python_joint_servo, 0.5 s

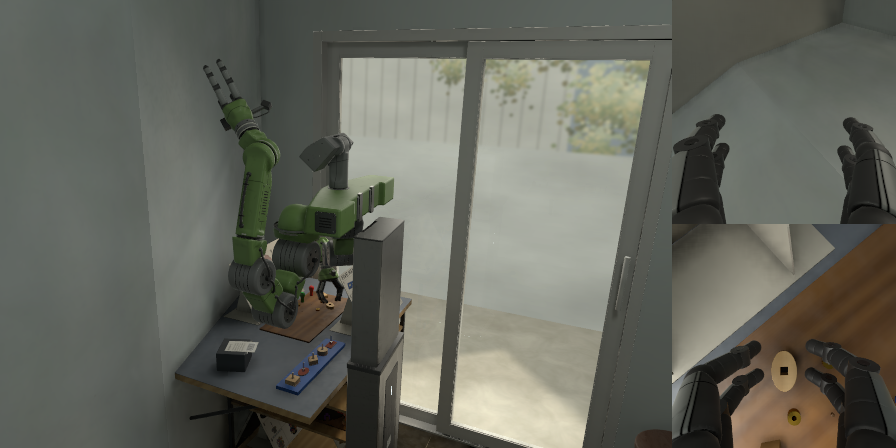R joints 58 30 28 25 43 -133 -56, 298 -592 55, -28 27 -92, 68 73 0, 49, tips 18 -33 146, 18 32 147, -18 32 146, -18 -32 147. L joints 85 45 86 66 -100 51 -135, 263 285 1055, 66 -31 68, 26 -76 -60, 126, tips 18 74 147, 18 -74 147, -18 -74 147, -18 74 147. Torso joints 777. Base. Camera -584 1520 1099, 36 -89 -28, -92 -38 2
right.servo_j([1.013, 0.524, 0.486, 0.441, 0.756, -2.326, -0.984])
right.gripper.move(0.049)
right.move_thumb(0.018, -0.033, 0.146)
right.move_index(0.018, 0.032, 0.147)
right.move_middle(-0.018, 0.032, 0.146)
right.move_ring(-0.018, -0.032, 0.147)
left.servo_j([1.483, 0.784, 1.507, 1.146, -1.740, 0.886, -2.354])
left.gripper.move(0.126)
left.move_thumb(0.018, 0.074, 0.147)
left.move_index(0.018, -0.074, 0.147)
left.move_middle(-0.018, -0.074, 0.147)
left.move_ring(-0.018, 0.074, 0.147)
torso.move(0.777)
base.move(0.000, 0.000, 0.000)

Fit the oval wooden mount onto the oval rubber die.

right.servo_j([1.014, 0.579, 0.378, 0.439, 0.695, -2.227, -1.037])
right.move_index(0.018, 0.033, 0.147)
right.move_middle(-0.018, 0.032, 0.147)
right.move_ring(-0.018, -0.033, 0.147)
left.servo_j([1.485, 0.784, 1.507, 1.146, -1.738, 0.884, -2.353])
